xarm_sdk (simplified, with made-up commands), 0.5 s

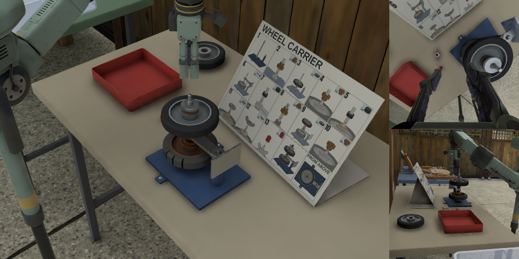R 474 -403 244, 0 0 -100, -88 -47 1, 53. Base. Camera -391 -926 915, 65 38 -66, 51 -86 0
arm.set_servo_cartesian([473.6, -403.3, 243.6, 179.7, 0.0, -62.0])
arm.set_gripper_position(373)
base.move(0.0, 0.0, 0.0)

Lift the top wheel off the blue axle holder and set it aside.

arm.set_servo_cartesian([401.0, -447.3, 251.7, 179.8, 0.1, -62.1])
base.move(-0.1, 0.1, 0.0)
